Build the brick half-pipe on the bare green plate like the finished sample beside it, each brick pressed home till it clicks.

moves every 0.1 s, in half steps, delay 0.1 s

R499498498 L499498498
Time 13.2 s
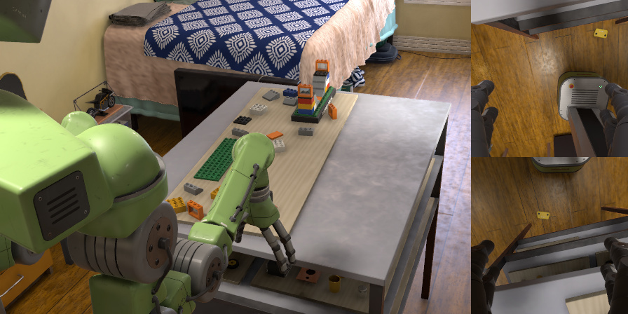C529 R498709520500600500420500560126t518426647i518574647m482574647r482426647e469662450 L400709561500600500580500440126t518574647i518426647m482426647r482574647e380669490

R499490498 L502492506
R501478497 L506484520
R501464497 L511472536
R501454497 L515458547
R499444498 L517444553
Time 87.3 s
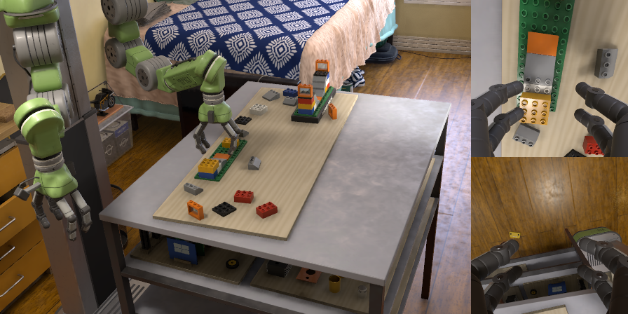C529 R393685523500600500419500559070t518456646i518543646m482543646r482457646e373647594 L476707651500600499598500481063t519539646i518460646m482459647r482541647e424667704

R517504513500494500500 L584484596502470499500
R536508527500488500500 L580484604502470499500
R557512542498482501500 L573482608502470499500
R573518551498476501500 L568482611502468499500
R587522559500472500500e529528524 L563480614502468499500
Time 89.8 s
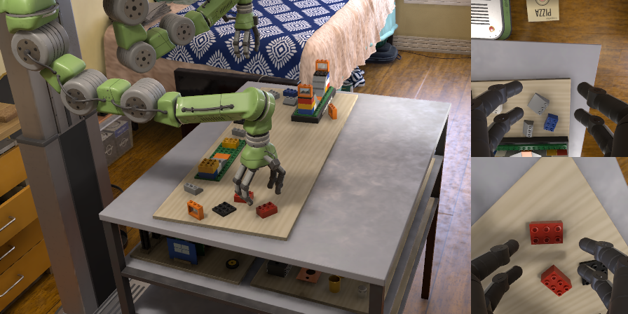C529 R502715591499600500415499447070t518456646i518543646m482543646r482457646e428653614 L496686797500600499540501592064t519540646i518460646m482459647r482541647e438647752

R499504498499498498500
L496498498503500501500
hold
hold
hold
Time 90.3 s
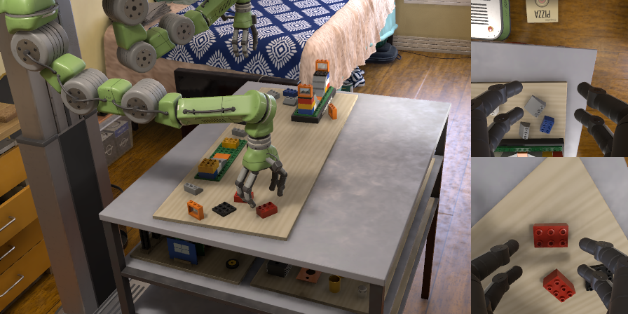C529 R502716590500600499416499446070t518456646i518543646m482543646r482457646e428653614 L496686798500600500539500592064t519540646i518460646m482459647r482541647e438647753

hold
R495498496 L495496496
R494498494 L494496494
hold
hold
hold
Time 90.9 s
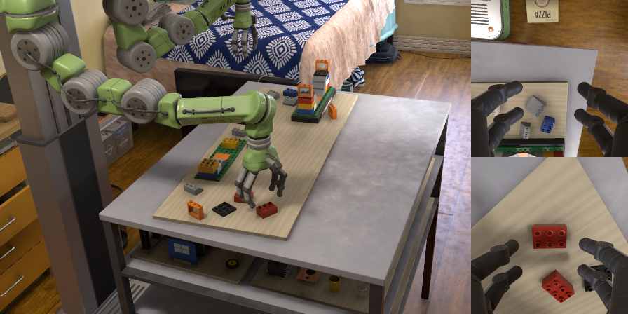C529 R502716590500600499416500446070t518456646i518543646m482543646r482457646e428653614 L495685797500600500539500592064t519540646i518460646m482459647r482541647e437647752

R497518499502500499500t500502500i500497500m500497500r500503500
R497536499t500508500i500492500m500492500r500508500
R496534498t500512500i500488500m500488500r500512500
R496518498t500512500i500488500m500488500r500512500
Rt500512500i500488500m500488500r500512500
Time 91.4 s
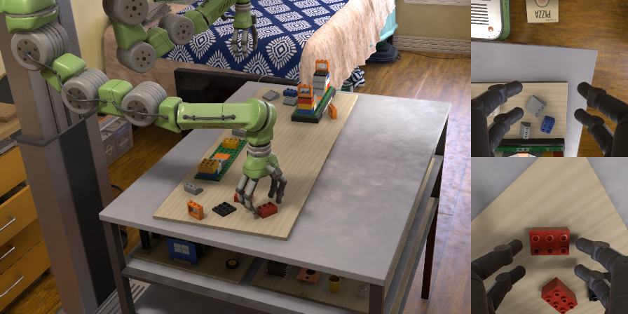C529 R502722590500600500416500446054t518465646i518535646m482535646r482465646e428655614 L495685797500600500539500592064t519540646i518460646m482459647r482541647e437647752

R496500500t500512500i500488500m500488500r500512500
Rt500506498i500491498m500492498r500508498 L497498499
Rt500519493i500471489m500475490r500525490
Rt500531485i500454476m500462479r500538479
Rt500536483i500451472m500462477r500538477
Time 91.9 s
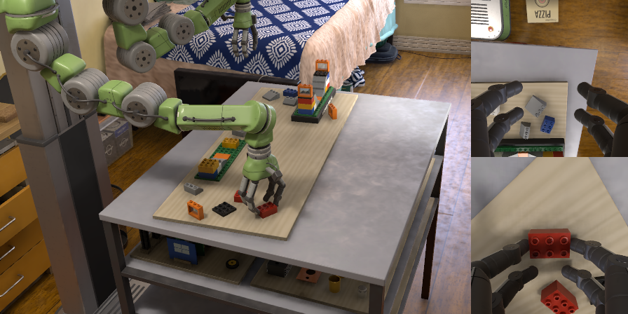C529 R502722590500600500416500446041t518471646i518529646m482513642r482487642e428656614 L495685797500600500539500592064t519540646i518460646m482459647r482541647e437647752

Rt500540482i500448471m500474485r500526485
Ri500448470
Rt500538482
hold
R496494500500502500500
R493478504
R489462509500506500500
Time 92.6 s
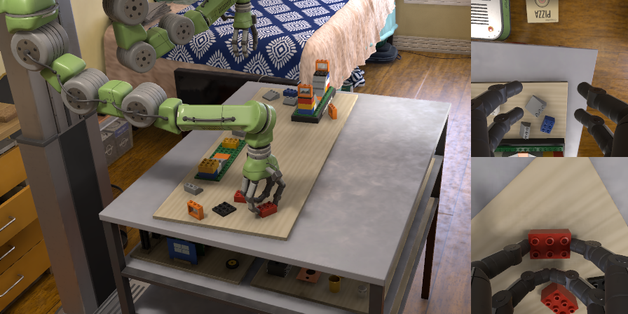C529 R502721590500600500415500447040t518473646i518529646m482505639r482495639e428655614 L495685797500600500539500592064t519540646i518460646m482459647r482541647e437647752

R473458532500516500500
R456464554500528500500
R442472572500536500500
R436474583501542502500
R433478585501544502500
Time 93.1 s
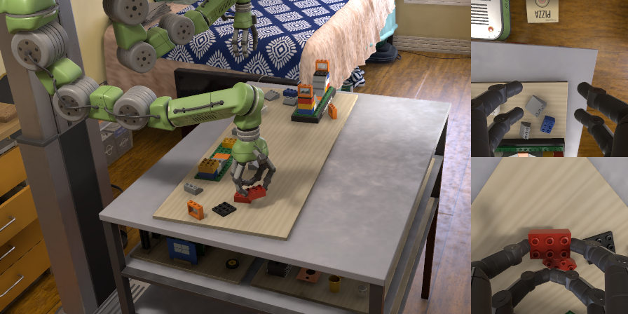C529 R492712603501600499406501467040t518473646i518529646m482505639r482495639e416663623 L495685797500600500539500592064t519540646i518460646m482459647r482541647e437647752

R435482584501544502500
R435484584502544503500
R434484587502546503500e447506536 Le503502501
R434484587501546502500
R435484584501544502500
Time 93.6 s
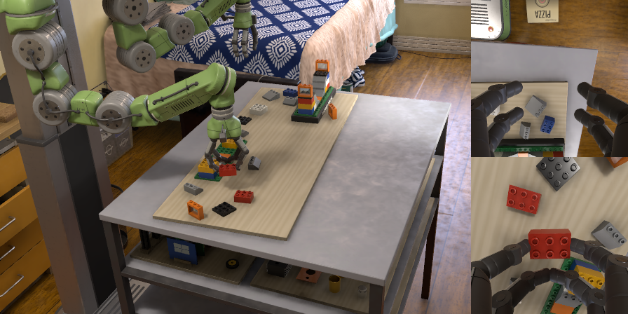C529 R476707626501600500400501507040t518473646i518529646m482505639r482495639e400667633 L495685797500600500539500592064t519540646i518460646m482459647r482541647e438647752

R443490571501536502500
R455494557501528502500
R472504534502518503500
R485512517502510503500
R493510504501504502500
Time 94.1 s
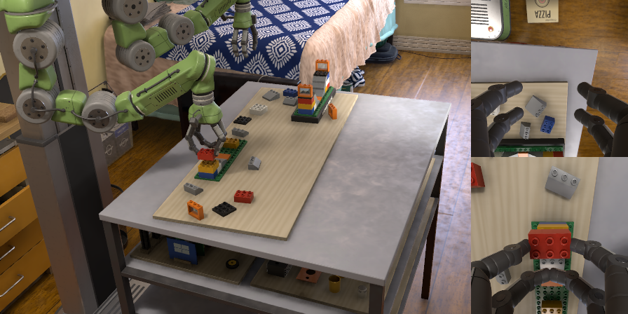C529 R465706641500600500406501533040t518473646i518529646m482505639r482495639e392670637 L495685797500600500539500592064t519540646i518460646m482459647r482541647e438648752

R496504500
hold
hold
R497504499
R499510498
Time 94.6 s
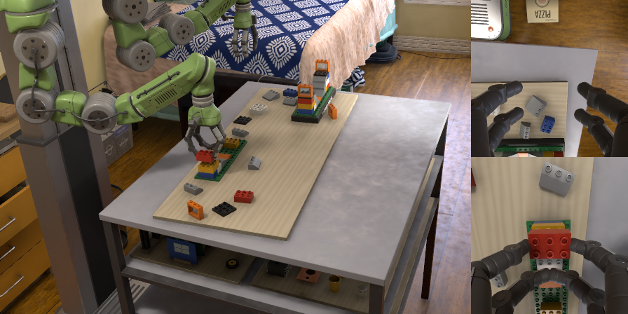C529 R465707641500600500406500534040t518473646i518529646m482505639r482495639e392671637 L495685797500600500539500592064t519540646i518460646m482459647r482541647e438648752

R499514498
R497514499e499502498
R497510499e496496500
R496506498
R498502497
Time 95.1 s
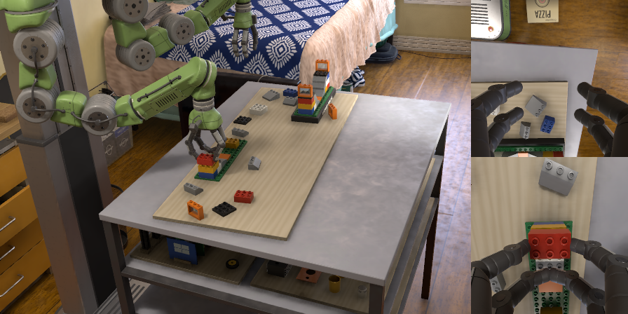C529 R465710641500600500406500534040t518473646i518529646m482505639r482495639e391671637 L495685797500600500539500592064t519540646i518460646m482459647r482541647e437647752

hold
R500502500
R498502501
R496502500
R496506500
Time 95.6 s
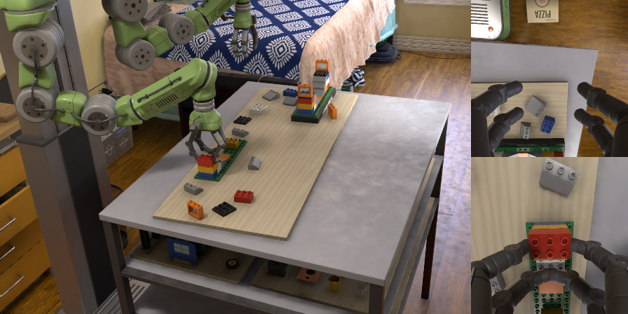C529 R465711641500600500406500534040t518473646i518529646m482505639r482495639e391671637 L495685797500600500539500592064t519540646i518460646m482459647r482541647e438647752

R496510500
R494514499503500501500
R494518499
R494522499504500502500
R493524500
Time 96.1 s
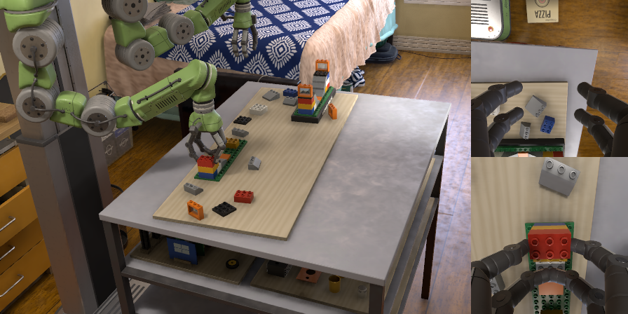C529 R465712641500600500406500534040t518473646i518529646m482505639r482495639e391672637 L495685797500600500539500592064t519540646i518460646m482459647r482541647e438647752

R490528499
hold
hold
hold
R493518500t500530488i500458482m500481488r500519488
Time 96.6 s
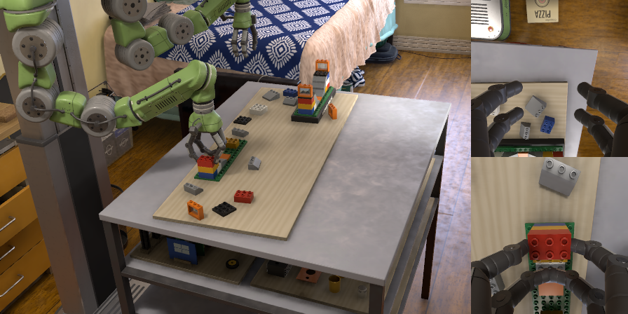C529 R465712641501600500406501533040t518473646i518529645m482505639r482495639e391673637 L495685797500600500539500592064t519540646i518460646m482459647r482541647e438647752

R496510500502500503500t500511498i500484497m500493497r500507497
R497506499501500502500t500499500i500500501m500500501r500500501
R497502499502500499500i500501500m500501500r500499500
R496500500t500498500m500501500r500499500
R496494498t500498500i500501500m500502499r500498499
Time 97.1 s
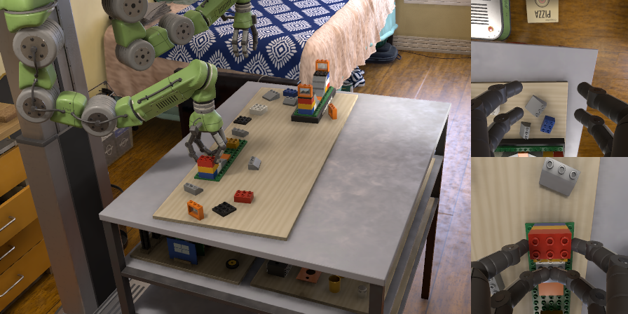C529 R465712641500600500406500533045t518470646i518531646m482507640r482493640e391672637 L495685797500600500539500592064t519540646i518460646m482459647r482541647e438647752

R495478492500504500500t500494500i500504500m500508501r500492501
R489464479500512500500t500487501i500512501m500524505r500476505
R475470452500530500500t500484501i500516501m500531506r500469506
R462490429500544500500t500490500i500511500m500527504r500473504
R463518426500544500500t500497500i500504500m500517502r500483502
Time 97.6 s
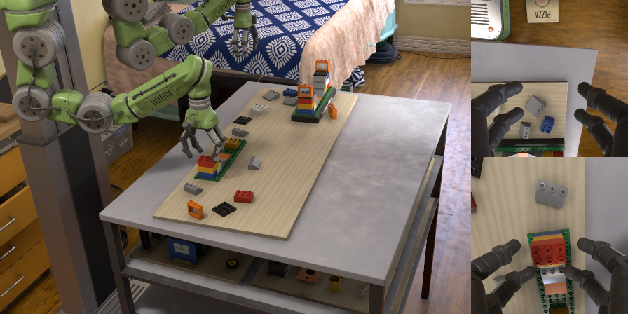C529 R460706632500600500414500551074t518455647i518545647m482535646r482465646e388670635 L495685797500600500539500592064t519540646i518460646m482459647r482541647e437647752

R470542438500536500500t500502500i500499500
R480548461498524501500i500498500m500504500r500496500
R490538480498512501500m500502500r500498500
R496520493500504500500
hold
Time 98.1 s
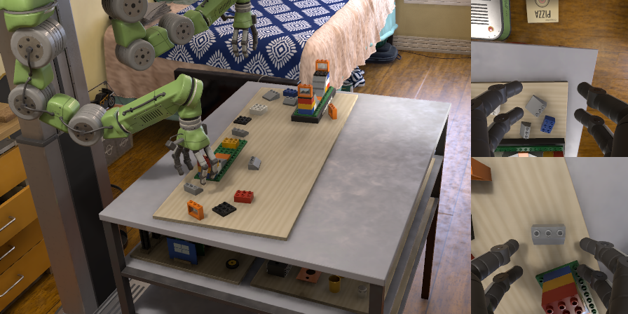C529 R456716623500600500426500567071t518456647i518544647m482543646r482457646e384677633 L496685797500600500539500592064t519540646i518460646m482459647r482541647e438647752

hold
hold
R496518498t500506500i500495500m500494500r500506500
R496536498t500511500i500489500m500489500r500511500
R497534499t500512500i500488500m500488500r500512500
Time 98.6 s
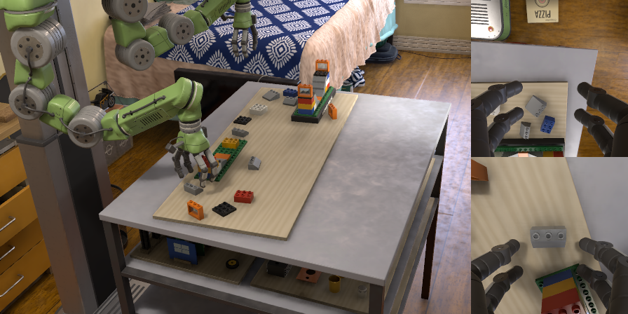C529 R456720623500600500426500567062t518461647i518540647m482539647r482461647e383679633 L495685797500600500539500592064t519540646i518460646m482459647r482541647e438647752

R500520500t500512500i500488500m500488500r500512500
Rt500512500i500488500m500488500r500512500
Rt500508500m500492500r500508500
Rt500510497i500486496m500488496r500512496
Rt500524490i500466486m500471487r500529487
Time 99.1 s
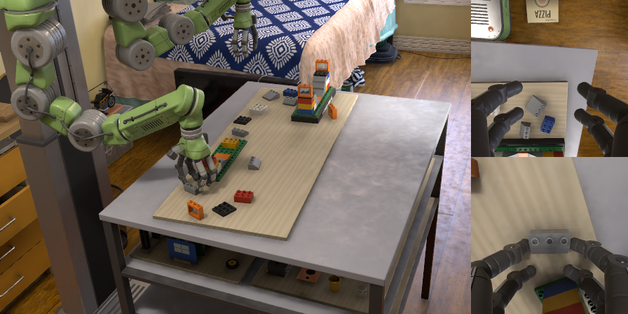C529 R456722623500600500426500567043t518471648i518530647m482523646r482477646e383681633 L495685797500600500539500592064t519540646i518460646m482459647r482541647e438647752

Rt500536482i500451472m500458475r500542475
R497498499t500536482i500451472m500466479r500534479
Rt500539481i500447469m500475485r500525485
hold
Ri500447470
hold
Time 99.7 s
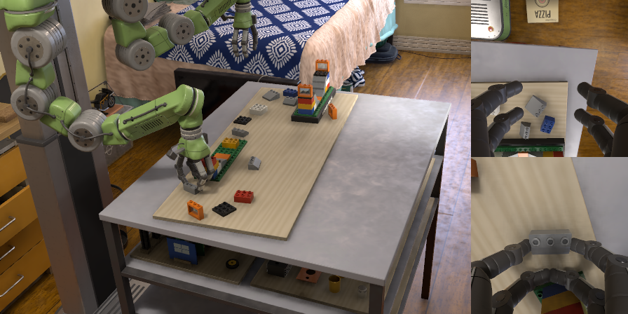C529 R456722623500600500426500567040t518473646i518530646m482505639r482495639e383681633 L495685797500600500539500592064t519540646i518460646m482459647r482541647e438647752

R497496499
R497478499
R498456501
R503436512499496498500
R510424527500490500500
R519426552500480500500
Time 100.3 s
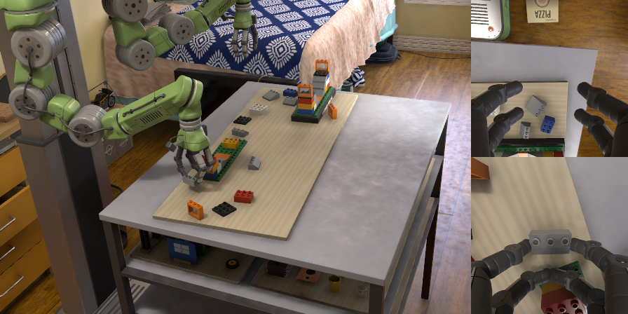C529 R457712625501600500424501565040t518473646i518530646m482505639r482495639e385673633 L495685797500600500539500592064t519540646i518460646m482459647r482541647e438647752

R528438574500472500500
R535466589500464500500
R536492595500462500500
R531516580500468500500
R522530557502478499500
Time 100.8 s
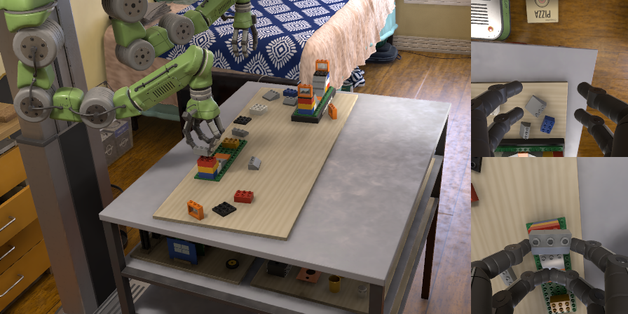C529 R466702646500600499409500542040t518473646i518530646m482505639r482495639e394666640 L495685797500600500539500592064t519540646i518460646m482459647r482541647e438647752

R510532531502488499500
R501524513502494499500
R498512504
R497504499
hold
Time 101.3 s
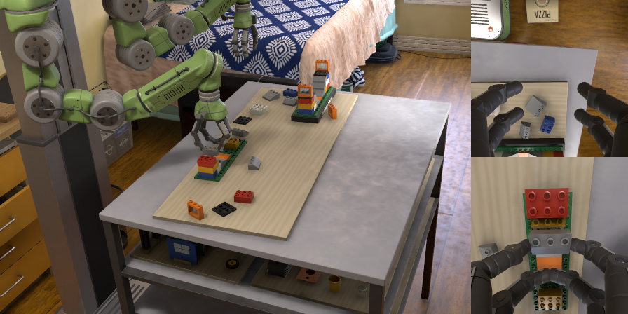C529 R468708652500600500406500533040t518473646i518530646m482505639r482495639e396670641 L495685797500600500539500592064t519540646i518460646m482459647r482541647e437647752

hold
hold
hold
R500506500
R500516500
R500520500
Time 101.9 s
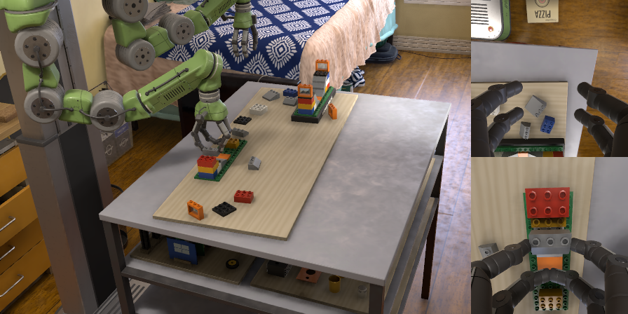C529 R469710652500600500406500534040t518473646i518530646m482505639r482495639e396671641 L495685797500600500539500592064t519540646i518460646m482459647r482541647e437647752

R499522498
R498518497
R496514498
R496508498
R497506499
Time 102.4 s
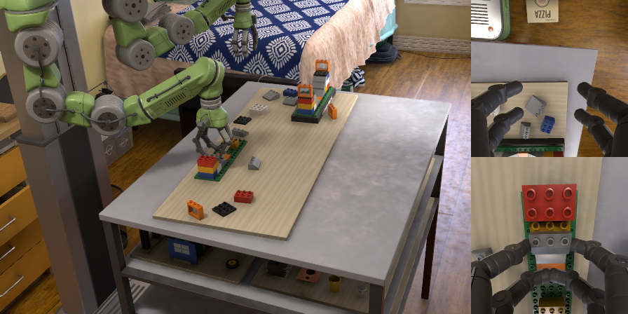C529 R469715652500600500406500534040t518473646i518530646m482505639r482495639e396674641 L495685797500600500539500592064t519540646i518460646m482459647r482541647e437647752

R494502499
R494500499
R498500497
R501500497
R499502498
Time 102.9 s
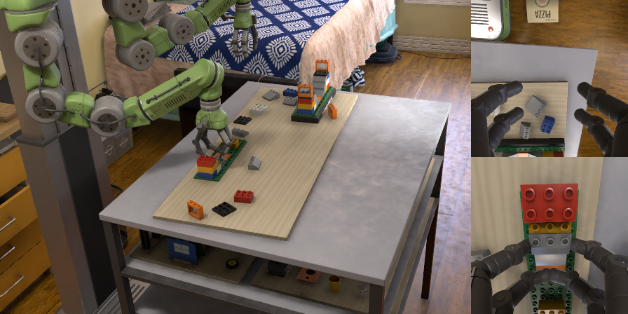C529 R469715652500600500406500534040t518474646i518530646m482505639r482495639e396675641 L495685797500600500539500592064t519540646i518460646m482459647r482541647e437647752

R497506499
R497510499
R496514500503500501500
R494520499
R493522497
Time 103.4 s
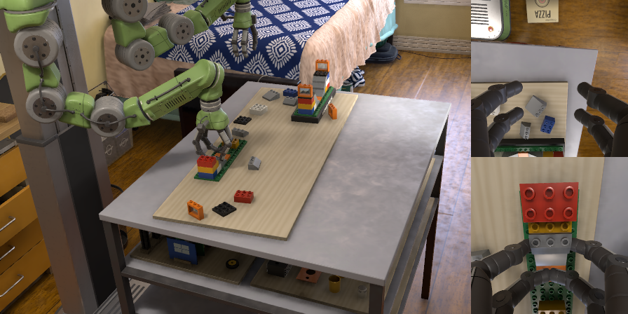C529 R469716652500600500406500534040t518474646i518530646m482505639r482495639e396675641 L495685797500600500539500592064t519540646i518460646m482459647r482541647e438647752

R492524498
R492528498502500503500
R492528498
R492528498
hold
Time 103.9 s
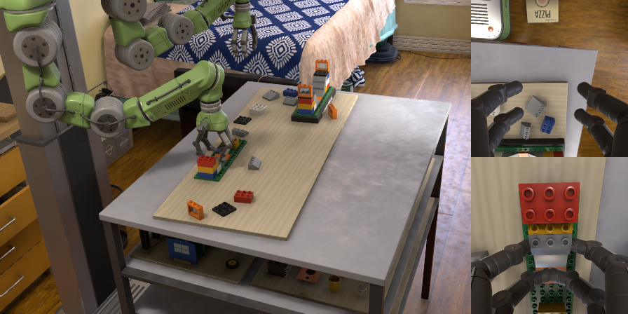C529 R469717652500600500406500534040t518474646i518530646m482505639r482495639e396675641 L495685797500600500539500592064t519540646i518460646m482459647r482541647e438647752

hold
R493518500503500501500t500521493i500469490m500486493r500514493
R494510499t500499500i500499501m500499500r500501500
R496506500i500500501m500501500r500499500
R497502499502500499500t500499500i500501500
R497498499t500499500i500501500m500501499r500499499
